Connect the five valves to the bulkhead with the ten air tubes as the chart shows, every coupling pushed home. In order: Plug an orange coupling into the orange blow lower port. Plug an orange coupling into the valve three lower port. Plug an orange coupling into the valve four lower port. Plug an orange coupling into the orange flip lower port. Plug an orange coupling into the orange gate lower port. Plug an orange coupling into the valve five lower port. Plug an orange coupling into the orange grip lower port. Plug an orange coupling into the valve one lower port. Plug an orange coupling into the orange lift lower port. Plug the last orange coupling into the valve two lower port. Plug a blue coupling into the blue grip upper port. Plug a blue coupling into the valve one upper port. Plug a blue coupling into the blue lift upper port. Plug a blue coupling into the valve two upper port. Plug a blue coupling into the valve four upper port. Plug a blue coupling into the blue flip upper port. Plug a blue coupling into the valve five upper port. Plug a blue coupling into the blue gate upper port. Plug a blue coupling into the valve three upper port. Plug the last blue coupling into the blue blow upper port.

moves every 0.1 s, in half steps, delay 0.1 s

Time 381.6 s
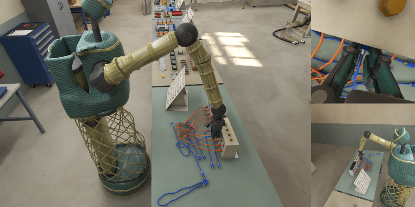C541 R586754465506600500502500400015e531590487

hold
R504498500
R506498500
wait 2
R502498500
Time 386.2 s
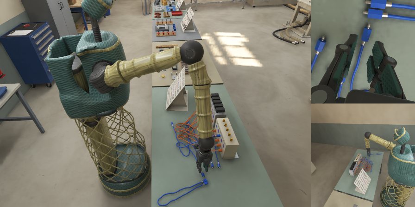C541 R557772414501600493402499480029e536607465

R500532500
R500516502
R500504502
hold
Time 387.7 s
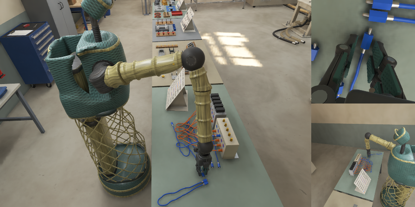C541 R557777413501600493402500480029e537610461

hold
hold
R498500502
hold
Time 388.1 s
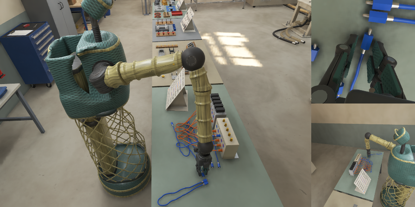C541 R557777413501600493402500480029e537610462

hold
R500500500500500500471
hold
hold
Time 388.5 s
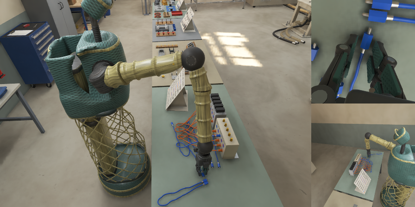C541 R557777413501600494402500480024e537610461

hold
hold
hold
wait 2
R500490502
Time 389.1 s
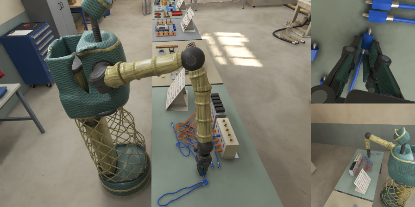C541 R557777413501600493402500480015e537610461

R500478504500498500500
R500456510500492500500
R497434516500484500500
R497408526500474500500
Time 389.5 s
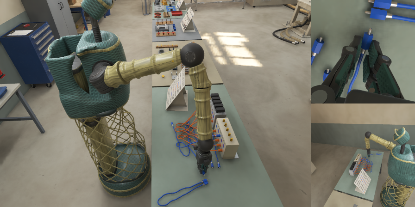C541 R557768415502600493403500474015e534602463

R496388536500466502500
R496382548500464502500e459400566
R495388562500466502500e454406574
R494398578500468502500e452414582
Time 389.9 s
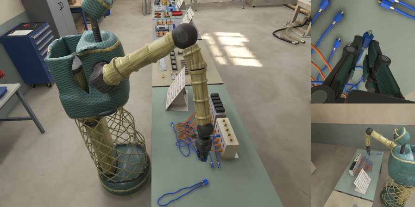C541 R556744425504600494413500450013e524580474

R494408590500470502500e449424590
R493418604500474502500e449432598
R492424614502478502500e447440605
R492426616502480500500e441446607
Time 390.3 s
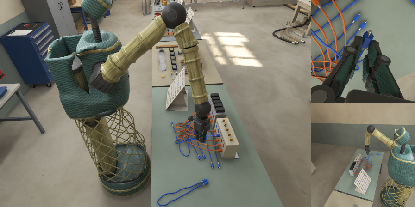C541 R554725446505600494425499434013e513564494

R492428618502480500500e435450607
R494436616500478502500e435460599
R500450616502478502500e441470591
R510476617502476502500e457480558
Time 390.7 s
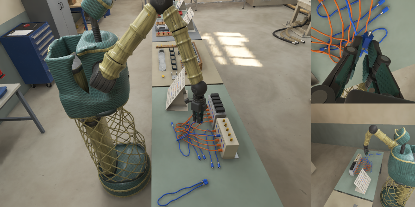C541 R553712470505600494436499423013e499555516

R520500619502474500500e478494537
R530526616502472500500e501508520
R536544618502470500500e519524515
R540552620502470500500e529532511
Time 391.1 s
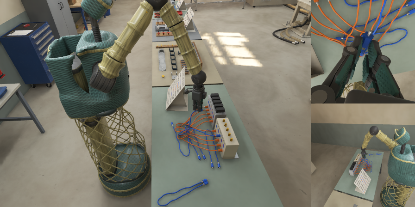C541 R559716495506600495453499412013e498557524

R540552620502470500500e531538520
R540554618502470498500e533542520
R538554618502472498500e533546520
R540554620502472498500e535548518
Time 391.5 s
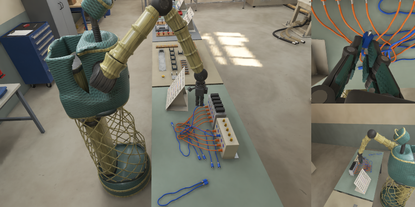C541 R567728521506600497474498403013e504566530

R540554618502470500500e539552514
R538554612502472500500e539556516
R535556602502474498500e537558514
R528560581502480498500e540560504
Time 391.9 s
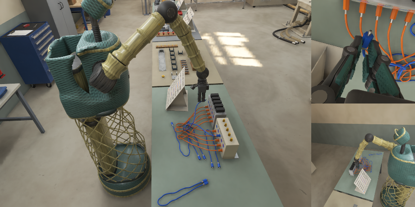C541 R575740545506600498495498400013e512579535

R523562557502486498500e538558502
R518556531
R511546513502498500500
R504528502
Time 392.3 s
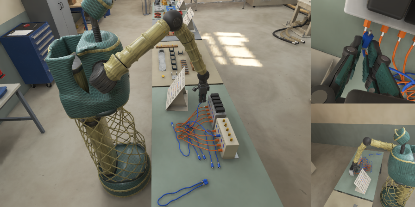C541 R579752554506600499502499400013e518590536

R502514500
hold
hold
hold
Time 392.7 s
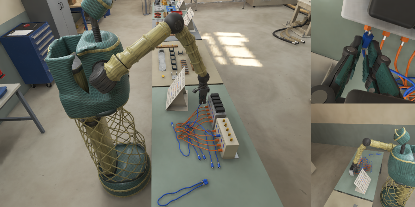C541 R580753554507600500502500400013e519592536

R500500500
R502500500
R506500500500498498500
R510500500
R510500500
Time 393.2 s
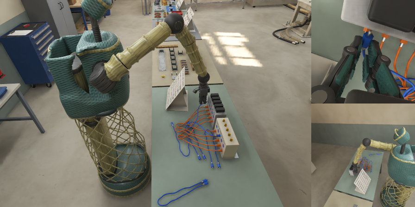C541 R581754554507600500503499400013e520592536

R510500498
R512500499
R512498501
R514498501
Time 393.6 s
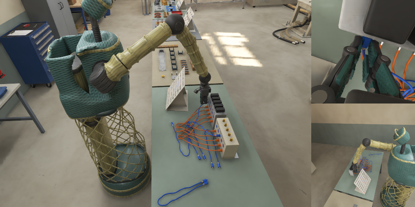C541 R582754553507600499503499400013e520593536

R518498501
R502502500500500500500
R500498500500500498500
hold
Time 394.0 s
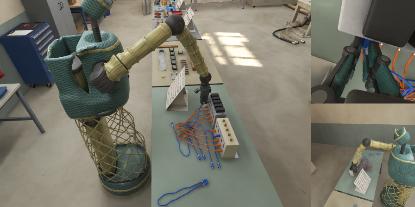C541 R583754553506600499503499400013e520593536

hold
hold
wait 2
R504500500
R508500500
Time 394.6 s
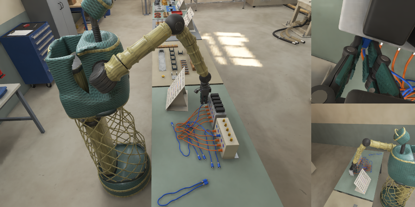C541 R583754553507600499503499400013e520593536

R514500501502500498500
R518500499
R522498499
R524496501
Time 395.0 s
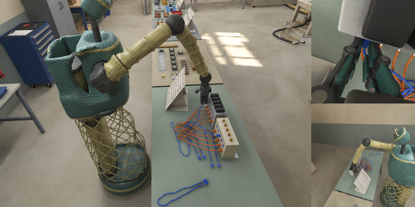C541 R583754553506600500503500400013e521594535

R522494501500502496500
hold
R510496499
hold
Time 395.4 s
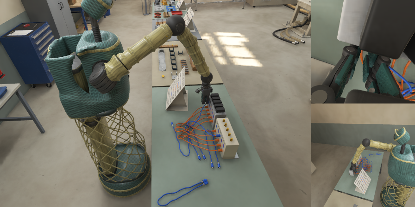C541 R585754554506600500503499400013e522595535

hold
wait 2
R506496498500500496514
R502496500
R498498500500502498497
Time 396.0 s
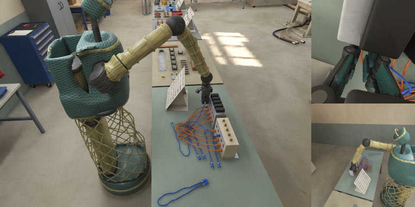C541 R586753554507600500503499400025e521594535

hold
R498500500500500500500
hold
hold
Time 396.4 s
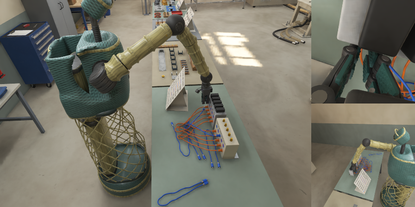C541 R585754554507600500502500400015e521594535

hold
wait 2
R500500500500500500486
hold
R504500500
